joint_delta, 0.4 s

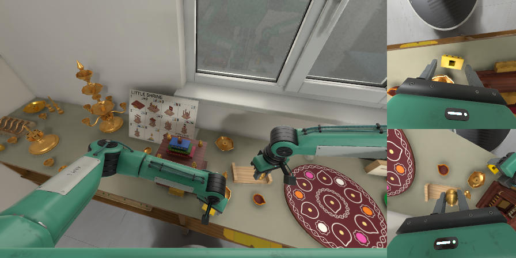R joints 93 59 -117 128 76 -69 54, 424 -261 201, -1 2 -100, -30 95 2, 28. L joints 60 8 -107 102 56 -79 71, 356 -72 42, 0 1 -100, 52 85 1, 71. Torso joints 743. Base. Head 0 47. Camera 135 -2 774, 68 0 -73, 0 -100 0

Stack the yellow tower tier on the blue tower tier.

R500500500500500500500472 L481498490474482520489500 B500500500 E500500
